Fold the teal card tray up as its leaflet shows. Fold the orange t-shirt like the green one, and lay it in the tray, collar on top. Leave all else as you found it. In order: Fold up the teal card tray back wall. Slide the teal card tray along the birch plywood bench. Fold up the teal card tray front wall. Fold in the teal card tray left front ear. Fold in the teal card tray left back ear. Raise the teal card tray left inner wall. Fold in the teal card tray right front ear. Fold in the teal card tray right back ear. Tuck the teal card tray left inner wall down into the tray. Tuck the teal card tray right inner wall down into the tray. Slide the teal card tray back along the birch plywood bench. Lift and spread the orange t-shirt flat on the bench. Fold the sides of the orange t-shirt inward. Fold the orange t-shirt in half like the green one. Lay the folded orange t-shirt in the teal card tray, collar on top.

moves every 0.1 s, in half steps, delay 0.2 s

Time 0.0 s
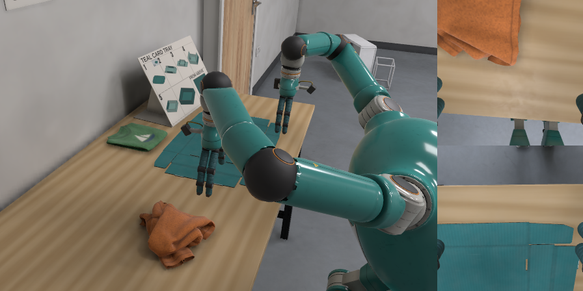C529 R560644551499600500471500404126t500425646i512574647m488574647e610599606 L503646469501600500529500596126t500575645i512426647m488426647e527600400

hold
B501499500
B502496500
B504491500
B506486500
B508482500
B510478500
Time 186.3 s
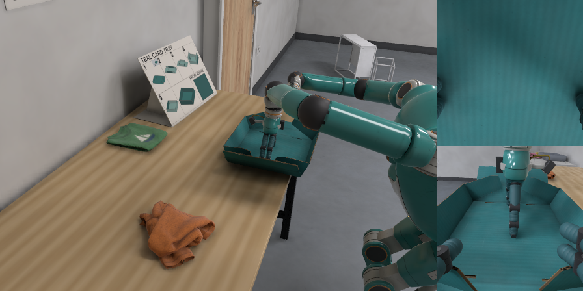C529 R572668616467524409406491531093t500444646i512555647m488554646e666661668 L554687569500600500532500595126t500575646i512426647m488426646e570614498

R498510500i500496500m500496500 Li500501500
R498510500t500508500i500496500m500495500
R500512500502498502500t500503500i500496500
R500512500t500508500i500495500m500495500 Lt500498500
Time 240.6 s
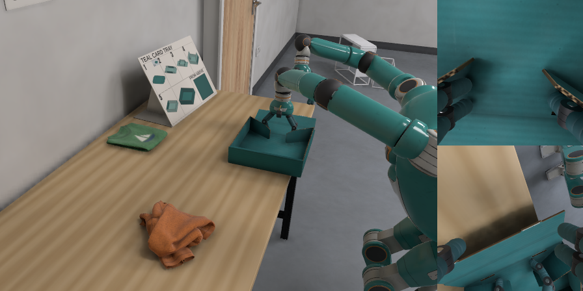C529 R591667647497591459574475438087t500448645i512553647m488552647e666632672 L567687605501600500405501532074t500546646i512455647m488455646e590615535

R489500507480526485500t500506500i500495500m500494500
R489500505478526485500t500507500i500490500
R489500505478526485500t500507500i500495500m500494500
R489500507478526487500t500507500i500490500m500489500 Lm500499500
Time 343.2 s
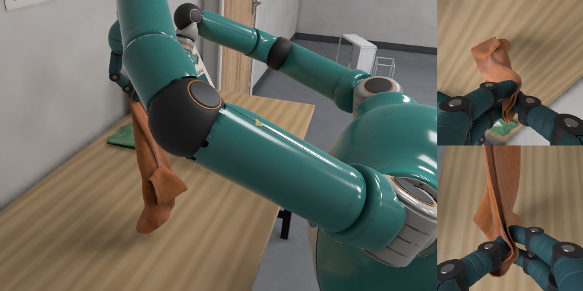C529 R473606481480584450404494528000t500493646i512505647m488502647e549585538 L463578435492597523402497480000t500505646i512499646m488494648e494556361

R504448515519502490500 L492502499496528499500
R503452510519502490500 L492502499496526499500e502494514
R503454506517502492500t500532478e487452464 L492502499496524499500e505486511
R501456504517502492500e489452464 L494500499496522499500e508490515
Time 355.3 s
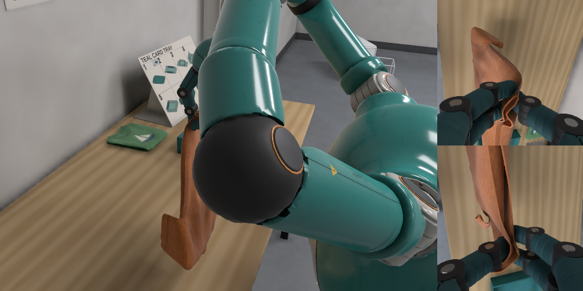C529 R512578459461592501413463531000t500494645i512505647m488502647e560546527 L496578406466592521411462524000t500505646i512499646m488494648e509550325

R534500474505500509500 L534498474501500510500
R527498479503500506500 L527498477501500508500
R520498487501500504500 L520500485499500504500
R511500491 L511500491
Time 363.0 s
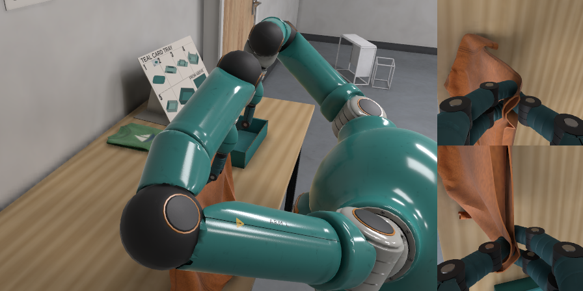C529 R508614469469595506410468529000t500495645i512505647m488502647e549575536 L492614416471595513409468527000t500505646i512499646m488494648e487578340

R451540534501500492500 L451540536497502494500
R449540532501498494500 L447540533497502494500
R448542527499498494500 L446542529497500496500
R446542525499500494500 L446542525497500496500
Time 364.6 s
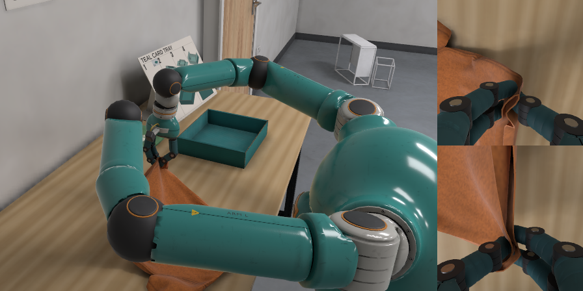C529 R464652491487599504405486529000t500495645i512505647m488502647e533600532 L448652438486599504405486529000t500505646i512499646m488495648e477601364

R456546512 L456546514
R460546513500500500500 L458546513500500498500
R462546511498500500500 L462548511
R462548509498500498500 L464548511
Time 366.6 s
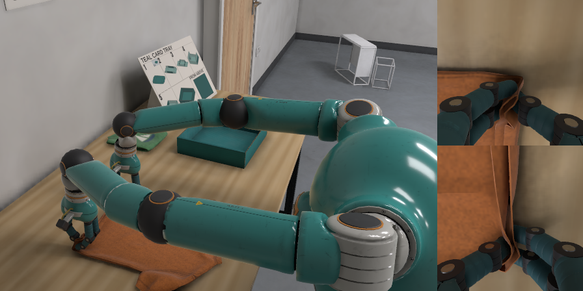C529 R438686499490599503405489529000t500495645i512505647m488502647e518620509 L421685446489599503405489529000t500505646i512499646m488495648e481619393

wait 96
R498500502t500530480i500474485m500476485 Lt500468478i500523485m500527484
Rt500522487i500481490m500483490 L498500502t500476486i500516491m500520489
R496498499t500502497i500498497m500501497 L496500501t500497496i500498498m500502496
R496498501t500497500i500501499m500505499 L496498501t500502499i500495500m500499499
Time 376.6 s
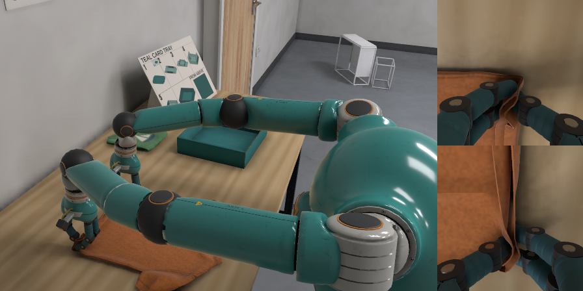C529 R438686499490599503405489529000t500495645i512506647m488502647e518620509 L421685446489599503405489529000t500505646i512499646m488495648e481619393

R494498501t500487501i500510499m500514500 L496498501t500512500i500486500m500490499
R494498501t500492502i500505500m500508500 L496498501t500507501i500492501m500495500
R494498503t500486501i500512500m500514500 L494498503t500513500i500486500m500488500
R494498503t500497500i500504500m500504500 L492498503t500504500i500495500m500496500e505500521
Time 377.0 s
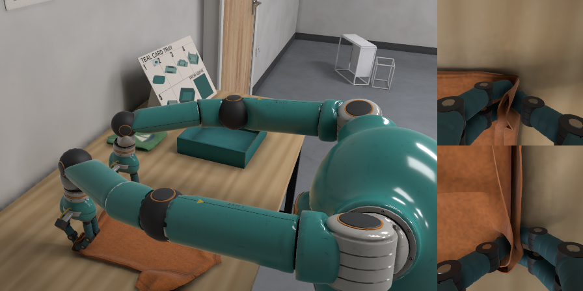C529 R437686500490599503405489529000t500491645i512508647m488508646e517619507 L420685446489599503405489529000t500509645i512493646m488492647e482619395

R494498501t500492500i500509500m500509500 L494498503t500509500i500491500m500490500
R494496501t500498500i500504500m500503500 L494496501t500503500i500497500m500496500
R492476501t500489500i500511500m500510500 L492476501500500500500t500511500i500489500m500489500
R494462503500498500500t500490500i500510500m500509500 L494462501500502500500t500509500i500490500m500490500
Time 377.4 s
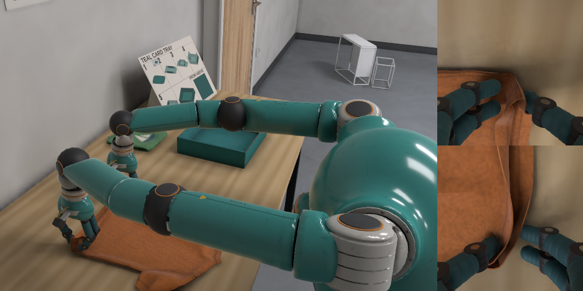C529 R436686500490599503405490529019t500481646i512517647m488518647e516620505 L419685447489599503405489529019t500519646i512482646m488483647e483619399

R504460503500488500500m500508500 L502458498500512500500t500508500
R514466502500478500500 L511464489498520500500
R522468503500474500500 L516468486500526500500
R524466501500474500500 L518466484500528500500
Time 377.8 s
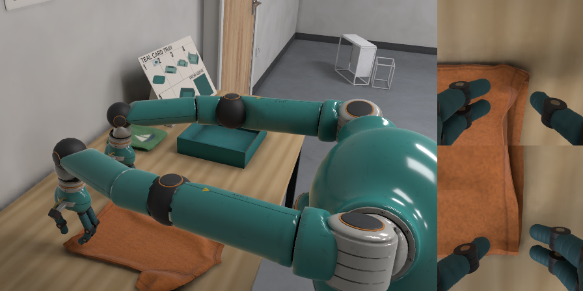C529 R435679501490599503404489526040t500470646i512528647m488528647e516616505 L418678447489599504406489533040t500529646i512472647m488472647e483615400

R524466503500474498500e515476536 L518466484500528500500
R522468501500472498500 L518468486500528498500
R533478498500470498500 L524478483498530498500
R545490498500470498500 L531488480498534500500
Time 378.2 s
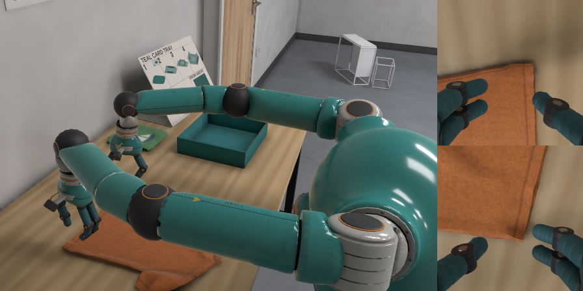C529 R439671501489599501401489506043t500469646i512530647m488530647e520612515 L421670444490599505415488551043t500531646i512470647m488470647e479612386

R551496497501470496500 L536496474496536499500
R553498495501470496500 L536498474496536497500
R553496495501470496500 L536498474496536497500
R553498497501470496500 L536498474496536497500
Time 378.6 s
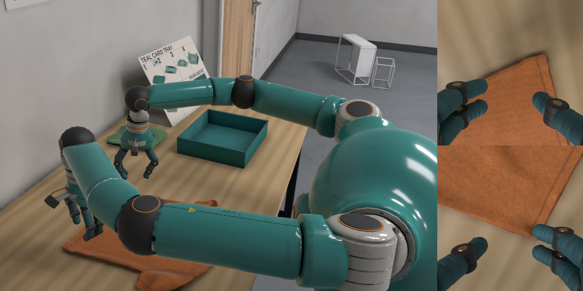C529 R448668500490600500402490484043t500469646i512530647m488530647e525610524 L428667439491599506430490571043t500531646i512470647m488470647e476610376

R551496495500470498500 L536496474498536498500
R551496495500472498500e526488530 L536496474498536500500
R551496495503472496500 L535496476496536499500
R551496495503470496500 L535496476496536497500
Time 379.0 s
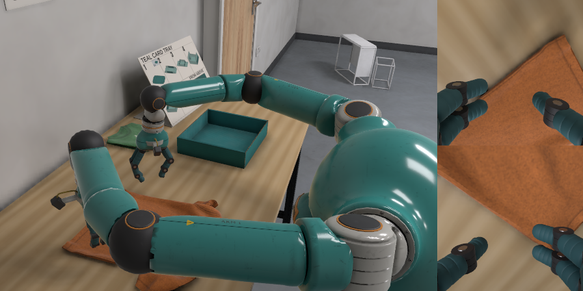C529 R460667499492600498408492462043t500469646i512530647m488530647e532610533 L436666434494600506452492587043t500531646i512470647m488470647e476610366

R553498495501470496500 L535498476496536497500
R551496495501470496500 L536496474496536499500
R551496495501470496500 L538496475496536499500
R551496495501470496500 L535498476496536497500
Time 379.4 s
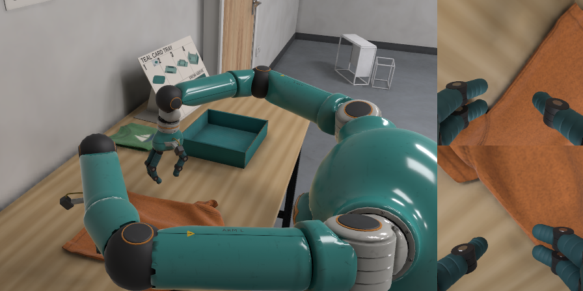C529 R471666498494600499419494442043t500469646i512530647m488530647e539608539 L443666428496600505477494597043t500531646i512470647m488470647e476609358

R551496497503470496500 L535498476496536497500
R551498497503470496500 L535496476496536497500
R551498495500470498500 L535496476496536499500
R553496495500470498500 L536496474498536500500
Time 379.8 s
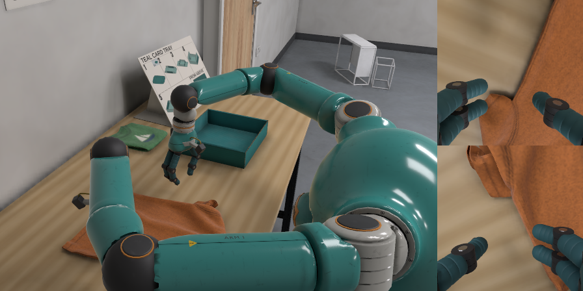C529 R482665497496600499434497425043t500469646i512530647m488530647e544607543 L451665423497600503505497600043t500531646i512470647m488470647e477608351

R553494495501470496500e526486516 L538496475498536498500
R551496495503470496500 L535498476496536497500
R549496494503470496500 L535498476496536499500
R549498494501472496500 L535496476496534499500
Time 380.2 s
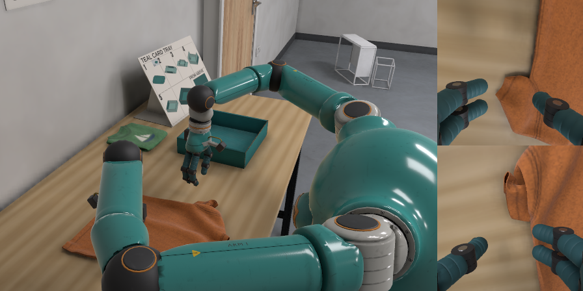C529 R494664496498600499453498412043t500469646i512530647m488530647e551605547 L459664418499600502532498595043t500531646i512470647m488470647e479607344

R533498496500482498500 L522496485498522498500
hold
hold
hold
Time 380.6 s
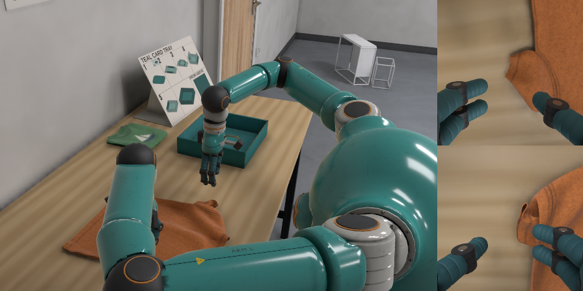C529 R503664494499600500470500404043t500469646i512530647m488530647e555604549 L466663413499600500553500585043t500531646i512470647m488470647e480606340

R500506498500508500500t500502500i500498500m500498500 L506514503500486500500
R503512494500516500500t500506498i500496499m500496499 L514526504500472502500
R503516494500518500500t500504500i500496500m500497500 L516530504500466500500
R501514494500518500500t500508498i500494499m500494499 L514528504500466500500
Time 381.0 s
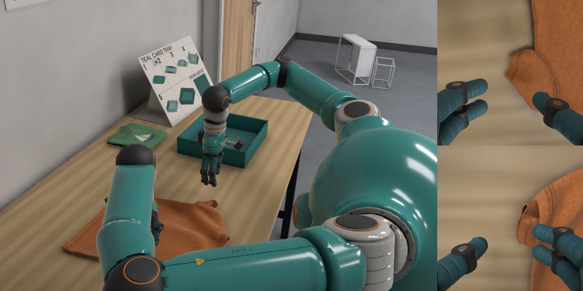C529 R503664494500600500468500405043t500469646i512530647m488529647e555604549 L467664413500600500550500587043t500531646i512470647m488470647e480607340

R501514494500518500500t500516495i500487497m500487497 L514530504500466500500
R503516494500518500500t500504500i500495500m500496500 L515530506500466500500
R503516494500518500500t500500502m500497501 L515530506500466500500e497508504
R503514494500520500500t500501501i500498500m500498500 L515530506502466500500
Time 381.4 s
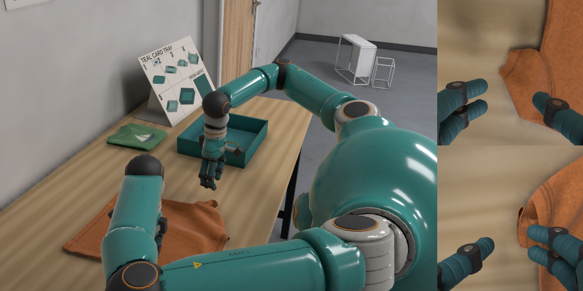C529 R504667493500600500456500410027t500479644i512523646m488523646e554606549 L470671414499600500526500597043t500531646i512470647m488470647e480610340

R503514494500520500500t500500501i500499501m500499501 L514530504502466500500
R501514494500516500500t500507498i500495499m500495499 L512530504500468500500
R501520496500510500500t500516494i500487496m500488496e496502497 L508530503500480500500
R500524500t500502500i500498500m500498500 L504528503
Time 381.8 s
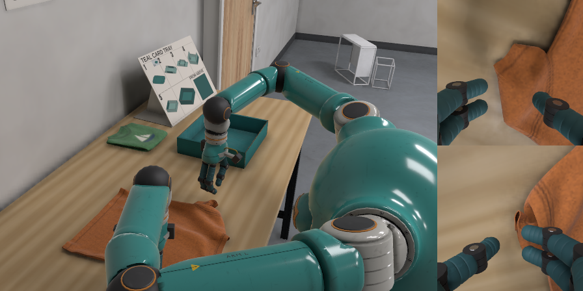C529 R504671492500600500443500418019t500482644i512519646m488519646e553608549 L473677415499600500500500600043t500531646i512470647m488470647e480613341

R500524500t500494503i500503502m500503502 L500526500
R500524500t500490504i500507503m500506503 L500526498
R500524500t500494502 L500518500
R500524500 L500510500
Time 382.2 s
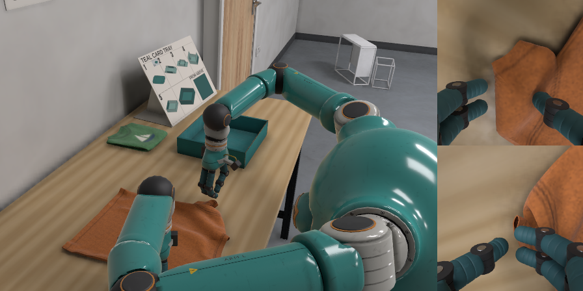C529 R504675491500600500440500420010t500487643i512514645m488514645e553609549 L474683415499600500491500600043t500531646i512470647m488470647e480616342

R500524500 L500508500
R500522500 L498506500
R500514500 L500504500
L500504500
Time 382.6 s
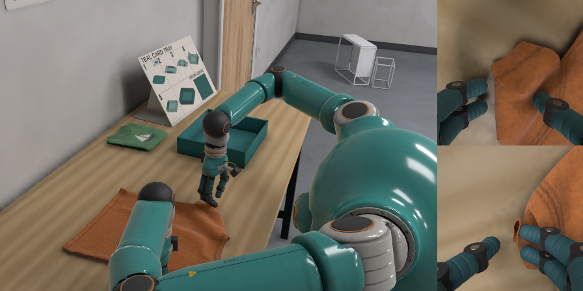C529 R504681491500600500440500420019t500481645i512518647m488517647e552612549 L474686415499600500492500600043t500531646i512470647m488470647e480617342

Lt500501500
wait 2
R500506500
R498512500 Lt500502501
R498514500
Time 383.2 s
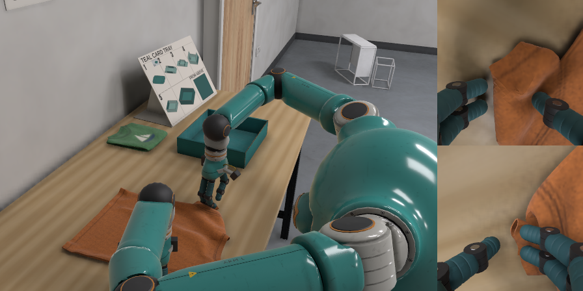C529 R504682491500600500440500420019t500481645i512518647m488517647e552613549 L474687416499600501492499600043t500530645i512470647m488470647e480618342

R500512500 Lt500498501i500504500m500504500
R500512500 L500502502t500493499i500506499m500506499
R500512498t500503500i500497500m500497500 L499502504t500497500i500503500m500503500
Rt500506498i500495498m500495498 L499504504t500496499i500503499m500503499
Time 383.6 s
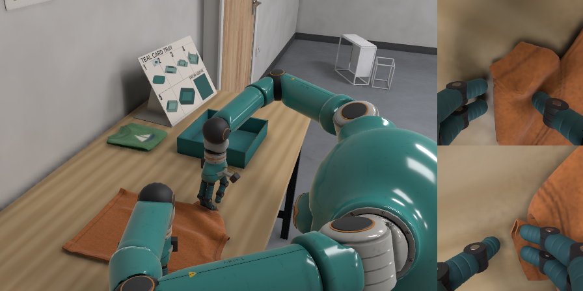C529 R504685491500600500440500420019t500481645i512518647m488517647e552614548 L474687416499600501492499600042t500530645i512471647m488470647e480618342

R502508500t500503500i500497500m500498500 L499502504t500485495i500511497m500511497
Rt500504498i500497499m500497499 L499502506t500474490i500520494m500521494
Rt500511495i500491497m500492497 L499502506t500471487i500524492m500524492
R502504502t500503501i500498501m500498501 L497500506t500478489i500520493m500519493
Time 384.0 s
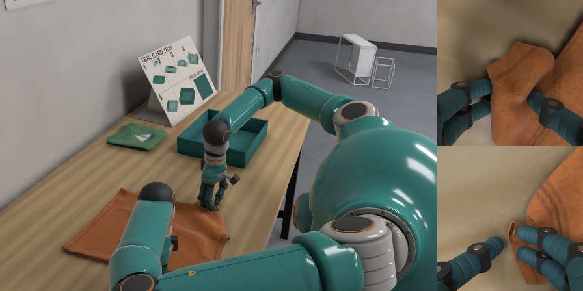C529 R504686491499600500440500420011t500485644i512514645m488513645e552615548 L474687417499600501492499600029t500523644i512476646m488476646e479618343

Ri500499502 L497500506t500486494i500515495m500514495
Rt500498504i500500503m500501503 L499500506t500487495i500513496m500513496
Rt500502501i500499502m500499502 L499500506t500486494i500514495m500514495
Rt500505500i500497501m500498501 L499500506t500484491i500516493m500516493
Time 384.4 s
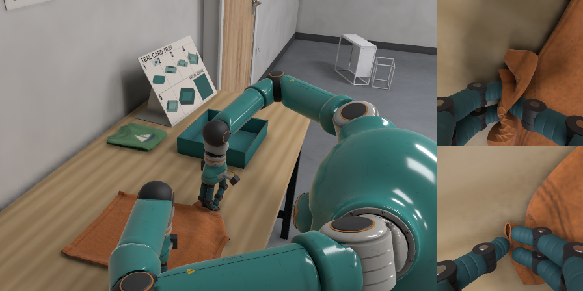C529 R504686491500600500440500420002t500490644i512510645m488509645e552615548 L474687418499600500492500600000t500505638i512491642m488491642e479618344

Rt500506500i500496501m500497501 L499500506t500483490i500517492m500517492
Rt500505500m500496501 L499500508t500482490i500518492m500518492
Rt500506500i500495500m500496500 L499500508
Ri500500499m500495500 L499500506
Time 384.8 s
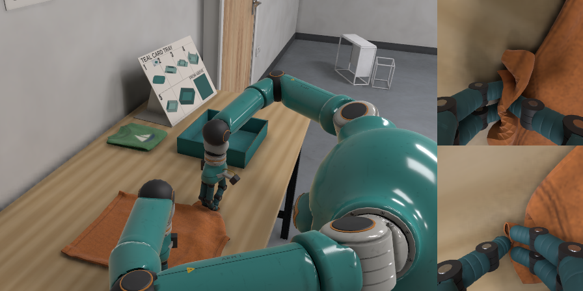C529 R504686491500600500440500420000t500493646i512508646m488507646e552615548 L474687419499600500492500600000t500504640i512491644m488491643e479618345

Rt500508496i500494497m500495497 L499500506t500481489i500519491m500519491
Rt500520489i500484493m500485493 L499500506
Rt500529479i500475487m500478487 L499500506
Rt500530478i500473486m500478487 Lt500480488
